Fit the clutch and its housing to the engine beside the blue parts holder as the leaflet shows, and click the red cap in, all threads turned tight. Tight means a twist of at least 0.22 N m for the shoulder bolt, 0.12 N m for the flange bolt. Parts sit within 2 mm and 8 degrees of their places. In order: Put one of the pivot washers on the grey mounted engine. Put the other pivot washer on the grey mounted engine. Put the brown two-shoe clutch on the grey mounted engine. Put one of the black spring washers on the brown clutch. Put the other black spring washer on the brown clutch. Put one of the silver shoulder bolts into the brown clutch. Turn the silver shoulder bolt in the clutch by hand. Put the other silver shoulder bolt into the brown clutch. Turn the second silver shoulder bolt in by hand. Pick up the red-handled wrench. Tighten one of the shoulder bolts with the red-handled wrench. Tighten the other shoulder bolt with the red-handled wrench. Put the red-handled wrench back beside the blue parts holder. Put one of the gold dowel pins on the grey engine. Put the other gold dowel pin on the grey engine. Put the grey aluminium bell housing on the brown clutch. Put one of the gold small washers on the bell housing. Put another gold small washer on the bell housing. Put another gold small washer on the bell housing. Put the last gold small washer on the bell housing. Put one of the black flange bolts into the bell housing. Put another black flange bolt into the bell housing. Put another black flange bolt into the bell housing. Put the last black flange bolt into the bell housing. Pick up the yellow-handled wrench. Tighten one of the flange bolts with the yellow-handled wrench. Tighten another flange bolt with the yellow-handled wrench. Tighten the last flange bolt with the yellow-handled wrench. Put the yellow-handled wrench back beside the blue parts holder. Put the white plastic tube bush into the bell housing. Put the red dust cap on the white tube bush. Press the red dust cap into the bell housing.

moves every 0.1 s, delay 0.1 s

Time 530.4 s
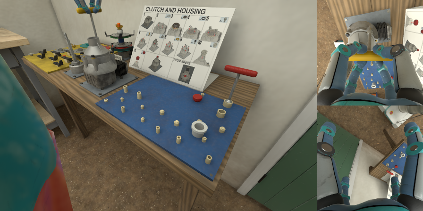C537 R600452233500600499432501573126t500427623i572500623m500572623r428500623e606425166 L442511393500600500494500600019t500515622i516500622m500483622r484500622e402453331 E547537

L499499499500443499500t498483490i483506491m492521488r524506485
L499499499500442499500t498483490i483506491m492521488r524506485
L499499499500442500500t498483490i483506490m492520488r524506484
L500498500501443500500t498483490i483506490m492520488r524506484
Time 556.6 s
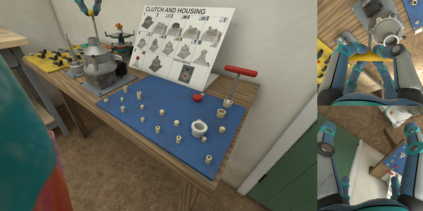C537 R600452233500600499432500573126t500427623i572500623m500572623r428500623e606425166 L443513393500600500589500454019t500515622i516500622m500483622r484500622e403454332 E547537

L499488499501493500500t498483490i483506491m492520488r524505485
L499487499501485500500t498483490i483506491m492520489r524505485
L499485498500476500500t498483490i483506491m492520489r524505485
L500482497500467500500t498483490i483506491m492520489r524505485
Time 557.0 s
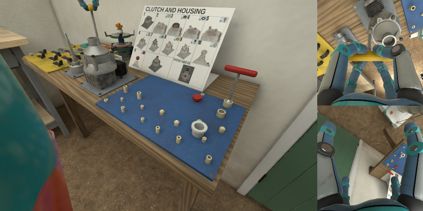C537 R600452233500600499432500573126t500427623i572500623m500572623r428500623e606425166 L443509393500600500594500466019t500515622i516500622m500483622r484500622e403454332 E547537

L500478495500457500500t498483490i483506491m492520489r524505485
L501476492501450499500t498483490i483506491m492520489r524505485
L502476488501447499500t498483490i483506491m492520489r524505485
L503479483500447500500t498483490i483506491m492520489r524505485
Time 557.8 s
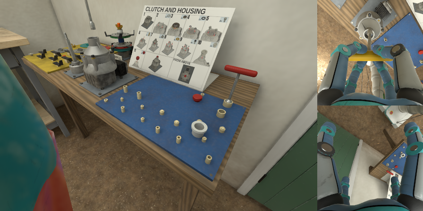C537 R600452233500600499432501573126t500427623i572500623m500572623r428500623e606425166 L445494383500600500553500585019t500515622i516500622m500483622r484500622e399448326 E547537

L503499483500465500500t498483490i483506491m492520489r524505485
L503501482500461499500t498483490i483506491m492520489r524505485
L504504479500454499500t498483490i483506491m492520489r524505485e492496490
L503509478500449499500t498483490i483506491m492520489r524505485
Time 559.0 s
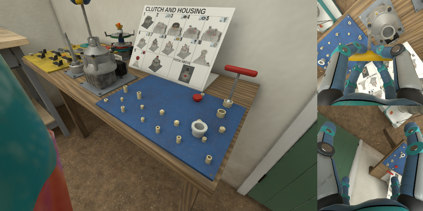C537 R600452233500600499432501573126t500427623i572500623m500572623r428500623e606425166 L448505367500600500412500548019t500515622i516500622m500483622r484500622e393443319 E547537

L500499500t498483490i483506491m492520489r524505485
Lt498483490i483506491m492520489r524505485
Lt498483490i483506491m492520489r524505485
Lt498483490i483506491m492520489r524505485
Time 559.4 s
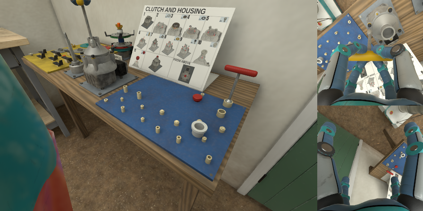C537 R600452233500600499432500573126t500427623i572500623m500572623r428500623e606425166 L448505367500600500411500546019t500515622i516500622m500483622r484500622e394443319 E547537

L498501498501497500500t498483490i483506491m492520489r524505485
L495505497501493500500t498483490i483506491m492520489r524505485
L493508497500491500500t498483490i483506491m492520489r524505485
L494510497500492499500t498483490i483506491m492520489r524505485
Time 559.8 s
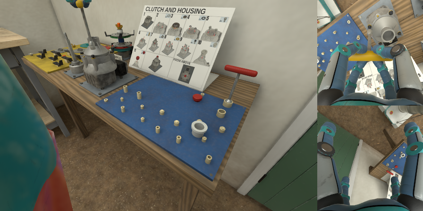C537 R600452233500600499432500573126t500427623i572500623m500572623r428500623e606425166 L447507366500600500408500540019t500515622i516500622m500483622r484500622e393442318 E547537

L496509497500495500500t498483490i483506491m492520489r524505485
L498503498500498500500t498483490i483506491m492520489r524505485
L499499500t498483490i483506491m492520489r524505485
Lt498483490i483506491m492520489r524505485
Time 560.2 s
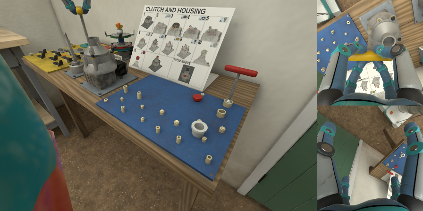C537 R600452233500600499432500573126t500427623i572500623m500572623r428500623e606425166 L445510366500600500406500534019t500515622i516500622m500483622r484500622e393442317 E547537

Lt498483490i483506491m492520489r524505485
Lt498483490i483506491m492520489r524505485
Lt498483490i483506491m492520489r524505485
Lt498483490i483506491m492520489r524505485
Lt498483490i482506491m492520489r524505485
L500499499t498483490i482506491m492520489r524505485
L500501499t498483490i482506490m492520489r524505485
L500502500t498483490i482506490m492520489r524505485
L500502500t498483490i482506490m492520489r524505485
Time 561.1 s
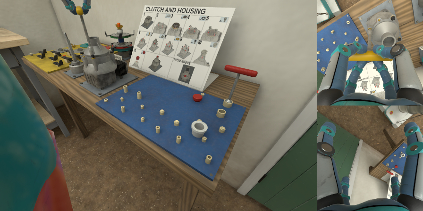C537 R600452233500600499432500573126t500427623i572500623m500572623r428500623e606425166 L445510366500600500406500534019t500515622i516500622m500483622r484500622e393442317 E547537

L499503500t498483490i482506490m492520489r524505485
L499503499t498483490i482506490m492520489r524505485
Lt498483490i482506490m492520489r524505485
Lt498483490i482506490m492520489r524505485
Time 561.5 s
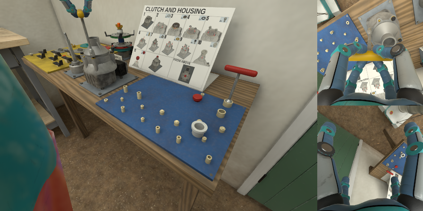C537 R600452233500600499432500573126t500427623i572500623m500572623r428500623e606425166 L445512366500600500406500534019t500515622i516500622m500483622r484500622e393442317 E547537

Lt498483490i482506490m492520489r524505485
Lt498483490i482506490m492520489r524505485
L500499500500501500500t498483490i482506490m492520489r524505485
L500499500500511500500t498483490i482506490m492520489r524505485
L500499500500523500500t498483490i482506490m492520489r524505485
L500499499500536501500t498483490i482506490m492520489r524505485
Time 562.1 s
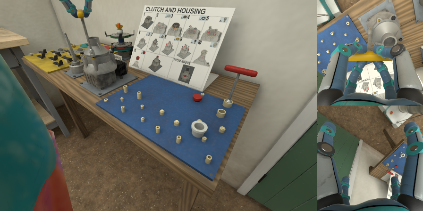C537 R600452233500600499432500573126t500427623i572500623m500572623r428500623e606425166 L445512366500600500408500540019t500515622i516500622m500483622r484500622e393442317 E547537

L500499499500547501500t498483490i482506490m492520489r524505485
L500499499499553500500t498483490i482506490m492520489r524505485
L500499500499554500500t498483490i482506490m492520489r524505485
L500499500500554501500t498483490i482506490m492520489r524505485e498504501
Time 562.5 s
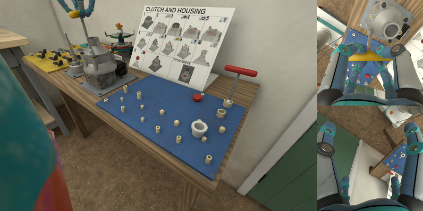C537 R600452233500600499432500573126t500427623i572500623m500572623r428500623e606425166 L446512366500600500450500587019t500515622i516500622m500483622r484500622e393442317 E547537

L500499499500555501500t498483490i482506490m492520489r524505485
L500499499499555500500t498483490i482506490m492520489r524505485
L499499499499555500500t498483490i482506490m492520489r524505485
L499499500500555500500t498483490i482506490m492520489r524505485
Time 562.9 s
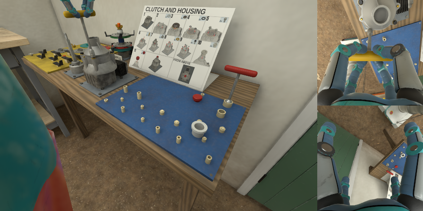C537 R600452233500600499432500573126t500427623i572500623m500572623r428500623e606425166 L446512366500600500528500596019t500515622i516500622m500483622r484500622e392443318 E547537

L499499500500555501500t498483490i482506490m492520489r524505485
L500499499499554501500t498483490i482506490m492520489r524505485
L500499499499554501500t498483490i482506490m492520489r524505485
L499499500500555500500t498483490i482506490m492520489r524505485
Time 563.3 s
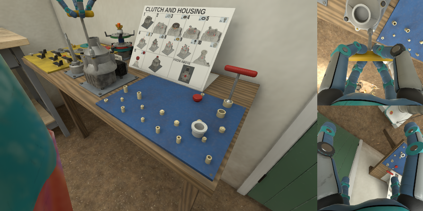C537 R600452233500600499432500573126t500427623i572500623m500572623r428500623e606425166 L446512366500600500589500546019t500515622i516500622m500483622r484500622e393443318 E547537

L499499500500555500500t498483490i482506490m492520489r524505485
L499499499499555501500t498483490i482506490m492520489r524505485
L500499499499555501500t498483490i482506490m492520489r524505485
L500499500499555500500t498483490i482506490m492520489r524505485e499504501
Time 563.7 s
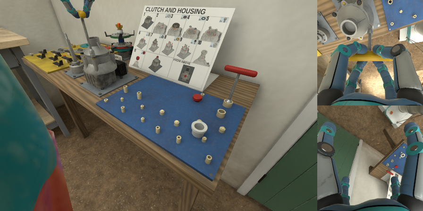C537 R600452233500600499432500573126t500427623i572500623m500572623r428500623e606425166 L446512366500600500594500467019t500515622i516500622m500483622r484500622e393443318 E547537

L499499500500555500500t498483490i482506490m492520489r524505485
L499499500500554501500t498483490i482506490m492520489r524505485
L499499499500554501500t498483490i482506490m492520489r524505485
L500499500499554501500t498483490i482506490m492520489r524505485
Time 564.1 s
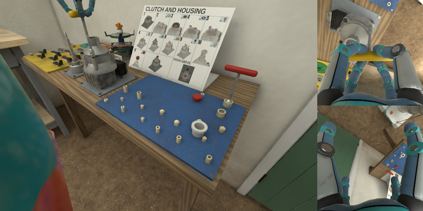C537 R600451233500600499432500573126t500427623i572500623m500572623r428500623e606425166 L446512366500600500541500409019t500515622i516500622m500483622r484500622e392444318 E547537

L500499500499552501500t498483490i482506490m492520489r524505485
L500499500500543500500t498483490i482506490m492520489r524505485
L499499499500530500500t498483490i482506490m492520489r524505485
Lt498483490i482506490m492520489r524505485
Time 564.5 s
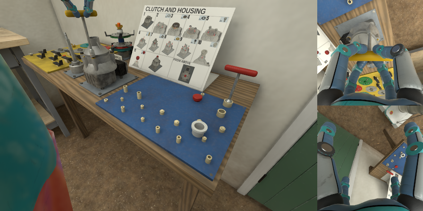C537 R600452233500600499432500573126t500427623i572500623m500572623r428500623e606425166 L446512366500600500470500405019t500515622i516500622m500483622r484500622e392444318 E547537

L500499500500499500500t498483490i482506490m492520489r524505485
L500496500500494500500t498483490i482506490m492520489r524505485
L500494500500493500500t498483490i482506490m492520489r524505485
L499494500501480500500t498483490i482506490m492520489r524505485
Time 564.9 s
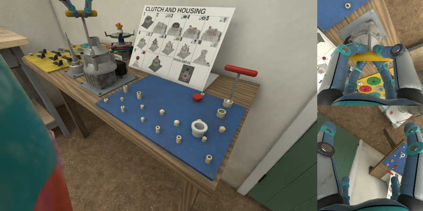C537 R600452233500600499432500573126t500427623i572500623m500572623r428500623e606425166 L446512366500600500463500407019t500515622i516500622m500483622r484500622e392444318 E547537

L499496499501464500500t498483490i482506490m492520489r524505485
L500497499500452500500t498483490i482506490m492520489r524505485
L500498499500446499500t498483490i482506490m492520489r524505485e499502501
L500498500501443499500t498483490i482506490m492520489r524505485
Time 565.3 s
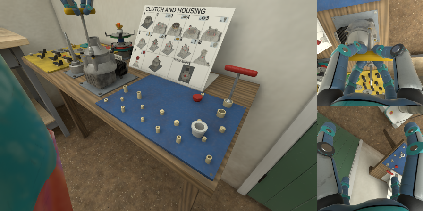C537 R600452233500600499432500573126t500427623i572500623m500572623r428500623e606425166 L446511366499600500509500400019t500515622i516500622m500483622r484500622e392443318 E547537

L500498500501443499500t498483490i482506490m492520489r524505485
L499499499501443499500t498483490i482506490m492520489r524505485
L499499499501443499500t498483490i482506490m492520489r524505485
L499498499500442500500t498483490i482506490m492520489r524505485
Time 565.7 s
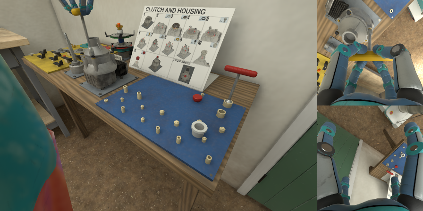C537 R600452233500600499432501573126t500427623i572500623m500572623r428500623e606425166 L446511366500600500580500440019t500515622i516500622m500483622r484500622e392444318 E547537

L499498500500442500500t498483490i482506490m492520489r524505485
L500499500501443499500t498483490i482506490m492520489r524505485
L500498499501443499500t498483490i482506490m492520489r524505485
L499498499500442499500t498483490i482506490m492520489r524505485e499502500
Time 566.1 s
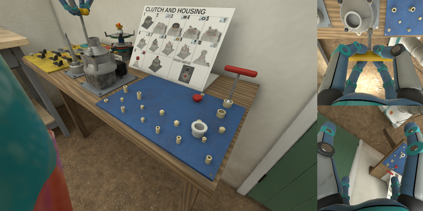C537 R600452233500600499432500573126t500427623i572500623m500572623r428500623e606425166 L446511366500600500598500520019t500515622i516500622m500483622r484500622e392443317 E547537

L499498500501442499500t498483490i482506490m492520489r524505485
L500499500501443500500t498483490i482506490m492520489r524505485
L499499499500443500500t498483490i482506490m492520489r524505485
L500498499500443499500t498483490i482506490m492520489r524505485
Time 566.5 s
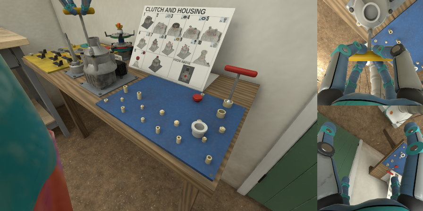C537 R600452233500600499432501573126t500427623i572500623m500572623r428500623e606425166 L445511366500600500549500587019t500515622i516500622m500483622r484500622e392443317 E547537

L499498499501442499500t498483490i482506490m492520489r524505485
L499499500501442500500t498483490i482506490m492520489r524505485
L500499500500442500500t498483490i482506490m492520489r524505485
L500498500500443499500t498483490i482506490m492520489r524505485
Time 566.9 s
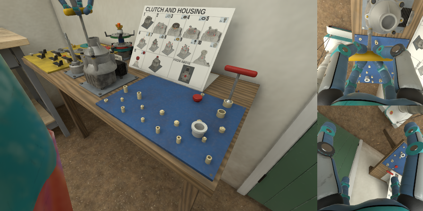C537 R600452233500600499432500573126t500427623i572500623m500572623r428500623e606425166 L445511366500600500467500594019t500515622i516500622m500483622r484500622e392442317 E547537

L500498499501443499500t498483490i482506490m492520489r524505485e499501499
L499498499501443500500t498483490i482506490m492520489r524505485
L499499499501445500500t498483490i482506490m492520489r524505485
L500499500500454499500t498483490i482506490m492520489r524505485
